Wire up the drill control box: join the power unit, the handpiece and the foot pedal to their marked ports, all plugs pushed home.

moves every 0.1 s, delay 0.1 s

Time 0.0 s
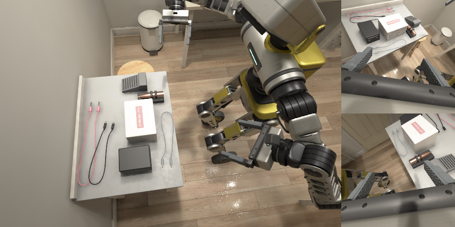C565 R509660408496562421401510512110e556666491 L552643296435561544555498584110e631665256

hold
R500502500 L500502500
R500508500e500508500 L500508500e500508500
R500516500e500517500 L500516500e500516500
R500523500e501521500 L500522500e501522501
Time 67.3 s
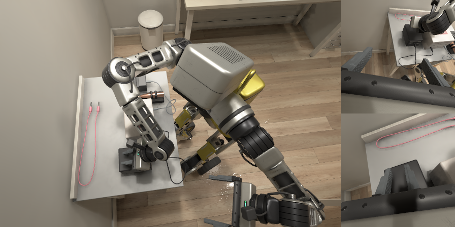C565 R459699290426568499499500600028e463626342 L533658253423561516519498598110e622680245

R489500517500510501500
R484500523500514501500
R483500526500516501500
R482500529501517502500
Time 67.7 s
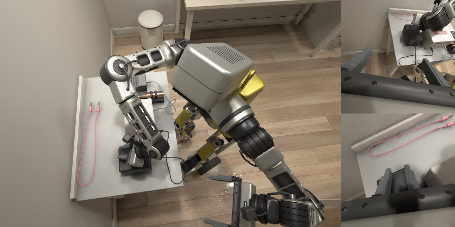C565 R452699299427567513518501598028e460627346 L533658253423561516519498598110e622680245

R481500530501518502500
R481499530501519501500
R481499530501518501500
R481500530501518501500
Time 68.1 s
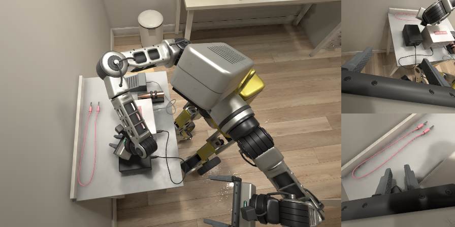C565 R444698312432565534544500590028e455628351 L533658253423561516519498598110e622680245

R482500530501519502500
R482500529501518502500
R482500529501518501500
R483500529501518501500
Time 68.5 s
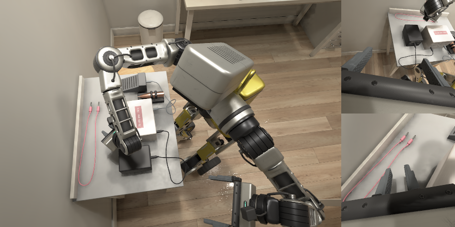C565 R435698325442563552567500574028e451630358 L533658253423561516519498598110e622680245

R483500530501518501500e494500514
R483500529502518501500e494501514
R483499528502518501500
R483500528501518501500
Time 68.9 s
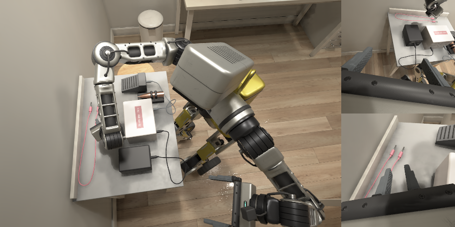C565 R428698338458561568585500553028e448631364 L533658253423561516519498598110e622680245

R483500529501518501500
R484500529502518500500
R484503527502518500500
R484510526502518501500
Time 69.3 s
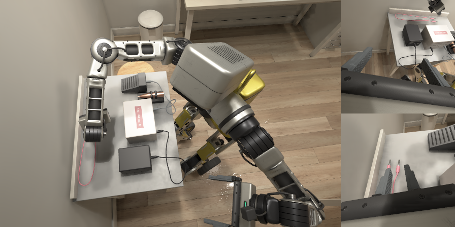C565 R420699350478559578596499527028e445634370 L533658253423561516519498598110e622680245

R485518525501516501500
R489528519501512500500
R493534512501508500500
R497531505
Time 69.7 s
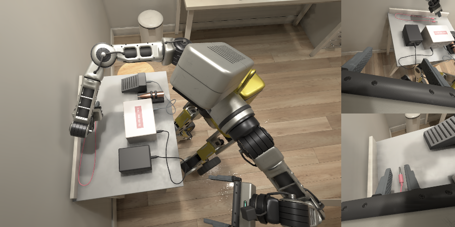C565 R415710359494557582600499508028e443643371 L533658253423561516519498598110e622680245

R499523501
R500512500
hold
hold
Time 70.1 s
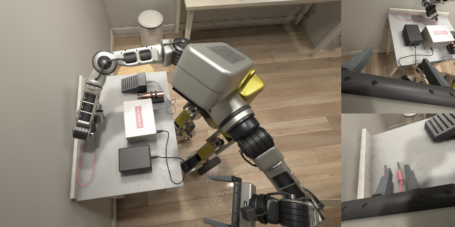C565 R415716359494557582600500508028e443647370 L533658253423561516519498598110e622680245

R500500500
R500502500
R499508500
R499515501
R500517501
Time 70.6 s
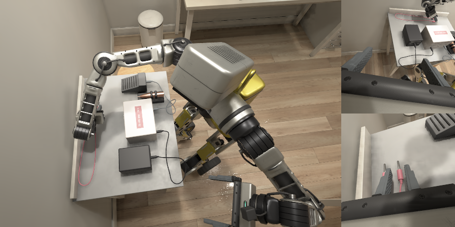C565 R414720359494557582600500508028e443650369 L533658253423561516519498598110e622680245

R500515500
R500509499
hold
hold
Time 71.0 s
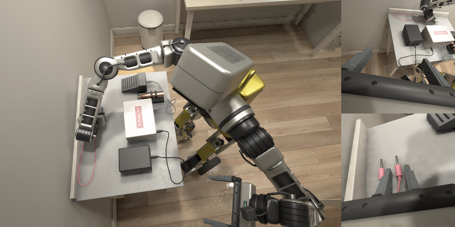C565 R414724359494557582600500508028e444652368 L533658253423561516519498598110e622680245

R500500501500500500472
hold
hold
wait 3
R500486500
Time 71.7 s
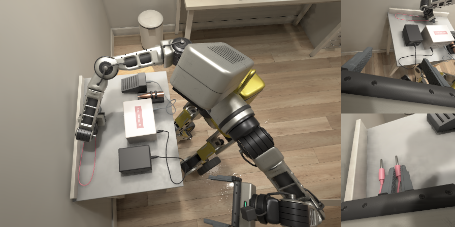C565 R414724359494557582600500508012e444652368 L533658253423561516519498598110e622680245

R500471500
R500459500
R500453500
R500449500501498500500
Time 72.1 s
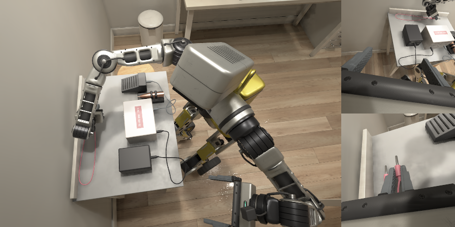C565 R414710359494558581600500508012e443642373 L533658253423561516519498598110e622680245

R501450500501496500500e505467509
R501456500500491500500
R501464499500486500500
R501477499500484500500
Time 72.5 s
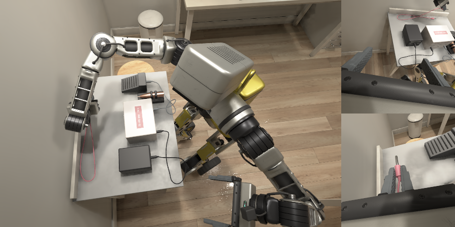C565 R414690359485558580598500519012e445628378 L533658253423561517519498598110e622680245

R501490499500483500500
R501497498500483500500
R502499498500483500500
R502500498500483500500
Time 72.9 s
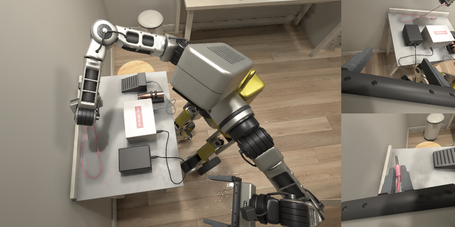C565 R415686358465558574590500543012e446623383 L533658253423561517519498598110e622680245

R502501498500483500500
R502500498500484500500
R502500498500485500500
R501500499500489500500
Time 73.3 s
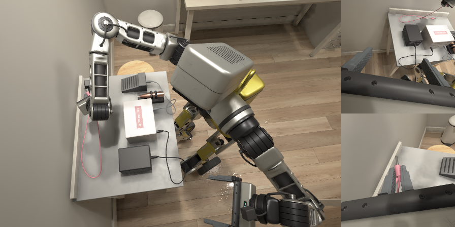C565 R416686358447557562576501564012e447621388 L533658253423561517519498598110e622680245

R501500499500492499500
hold
R500500500500499500500
hold
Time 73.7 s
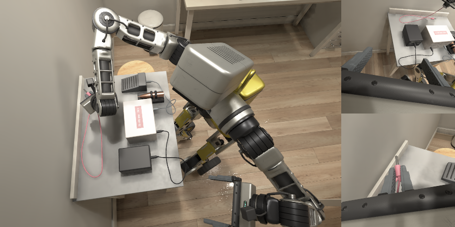C565 R416686357441558557570500572012e448620390 L533658253423561516519498598110e622680245

hold
B499500500
B493500498
B482500495
B469500492
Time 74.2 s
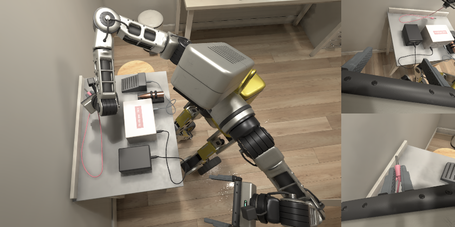C565 R419686360442558557570500571012e451620392 L535658255423562517520498598110e624680246

B458500489
R501499500 B449501487
B442501485
B438501483
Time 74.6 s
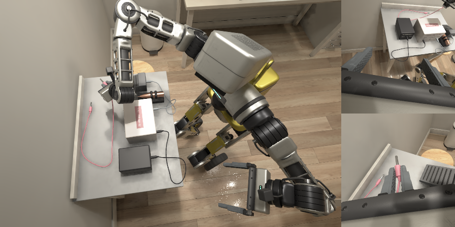C565 R438686376444558559573500569012e471620407 L550658267424561520524498597110e638680255

B437501483
B439501484
B443501485
B450501486
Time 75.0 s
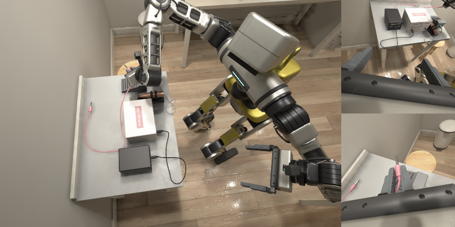C565 R463685396447558562576500565012e497620425 L570658281425561524528498596110e657680264

B459500489
B470500492
B482500495
hold
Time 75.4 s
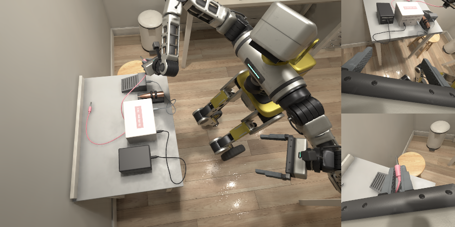C565 R477685406449558563578500563012e511620434 L580658288425561526531498595110e666680269

hold
B500500500
hold
R501499500500498500500
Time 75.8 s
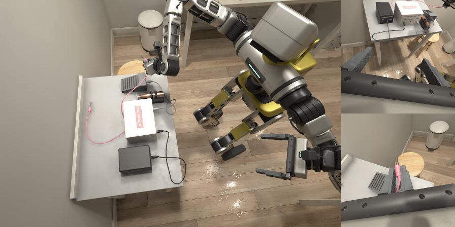C565 R477686406449558564578500563012e511620434 L580658288425561526531498595110e666680269

R501500499500493500500
R502500498500489500500
R503500497500485500500
R502500497500482500500
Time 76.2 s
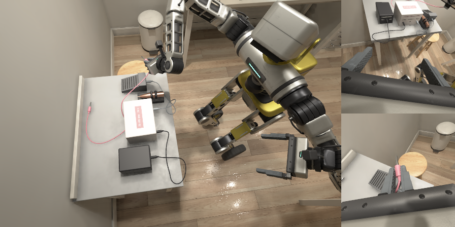C565 R477686405439558555567500574012e513619438 L580658288425561526531498595110e667680269

R502500497500482500500
R503500496500482500500
R504500495500482500500e505505523
R505500493499482500500e504509523
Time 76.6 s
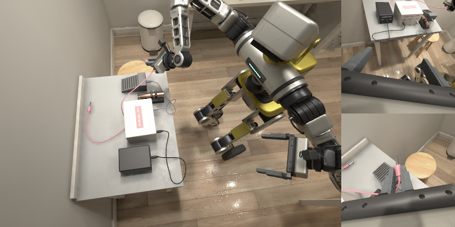C565 R479686403427558536544500590012e515620447 L580658288425561526531498595110e667680269

R507500488499482500500e503508517
R509500479500482500500e499509508
R512500467500482500500e495506493
R515500457500483500500
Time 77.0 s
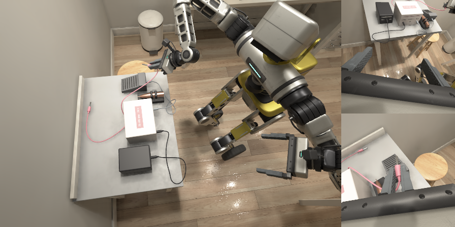C565 R483685394420558514518501598012e514623450 L580658288425561526531498595110e667680269

R517500451500486500500
R518500449500489500500
R517500448500491500500e494494451
R517501448500492500500e497495451
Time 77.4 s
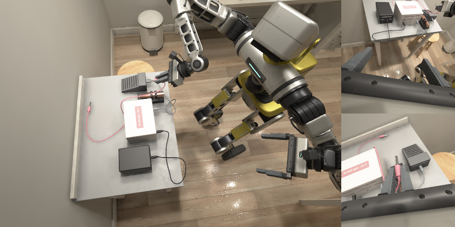C565 R491685372418558500500500600012e511621431 L580658288425561526531498595110e667680269

R517503448500491500500e499500453
R516509450499491499500e500505455
R514518455499493499500
R511527463500494500500
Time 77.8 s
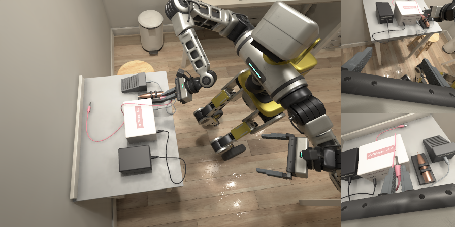C565 R498690351419558490489501599012e511623411 L580658288425561526531498595110e667680269

R506534474500495500500
R503539484
R500541492499498500500e499526482
R499538497e500522486
